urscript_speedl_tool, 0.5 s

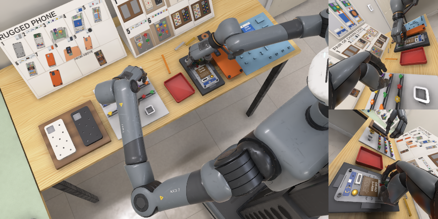R 105 1113 655, -3 100 -1, -99 -3 -13, 4, tips 17 32 108, 25 61 109, 6 44 75, -13 40 67. L -127 1043 533, 12 98 14, -38 17 -91, 21, tips 17 -28 123, 25 -66 125, 6 -65 125, -14 -66 121. Base. Camera 1147, -3 93 38, 100 3 0

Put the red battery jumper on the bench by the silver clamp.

speedl(in_tool([0.001, -0.001, 0.019, -0.01, -0.01, -0.02]), a=5) # right
rq_move(244) # right
set_thumb([0.000, 0.000, 0.000]) # right
set_index([0.000, 0.000, 0.000]) # right
set_middle([0.000, 0.000, 0.000]) # right
set_ring([0.000, 0.000, 0.000]) # right
speedl(in_tool([0.000, 0.000, 0.000, 0.00, 0.00, 0.00]), a=5) # left
rq_move(200) # left
set_thumb([0.000, 0.000, 0.000]) # left
set_index([0.000, 0.000, 0.000]) # left
set_middle([0.000, 0.000, 0.000]) # left
set_ring([0.000, 0.000, 0.000]) # left
set_base([0.000, 0.000, 0.000])
